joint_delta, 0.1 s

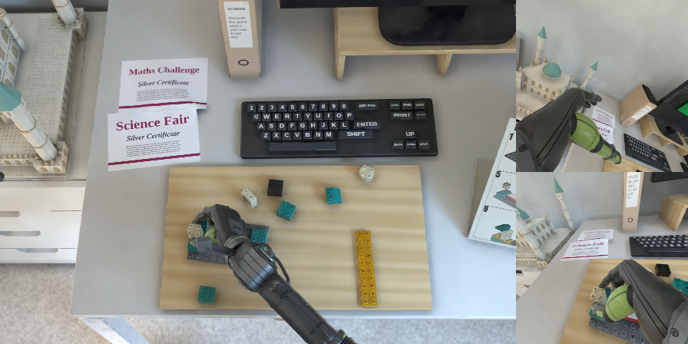R joints 16 21 -44 103 14 -47 74, 469 15 70, 9 68 -73, 99 -14 -1, 16, tips 15 23 124, 15 65 125, 7 44 63, -10 43 56, -22 42 51. L joints 11 53 19 115 76 -61 67, 498 328 391, 40 -83 -38, -89 -45 6, 96, tips 15 12 123, 21 -106 124, 4 -106 125, -13 -107 122, -28 -104 102. Torso joints 428. Base. Camera 5 -183 1395, 41 5 -91, 2 -100 -5

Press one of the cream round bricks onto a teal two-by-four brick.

R501499500500501498500485t501514496i502486496m500500500r500500500l500500500 L499500501501500500500500 B500500500
